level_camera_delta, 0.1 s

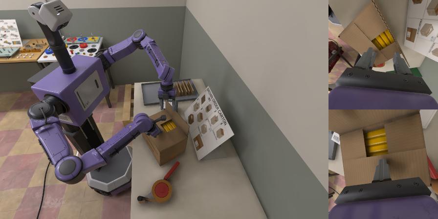R -20 769 560, 39 84 38, 54 12 -83, 0. L 26 661 650, 6 97 -22, 97 -11 -22, 60. Base. Camera 961, 1 72 69, 100 -1 0

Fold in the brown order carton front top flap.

R502505500500500500501 L510495520488466503500 B500500500
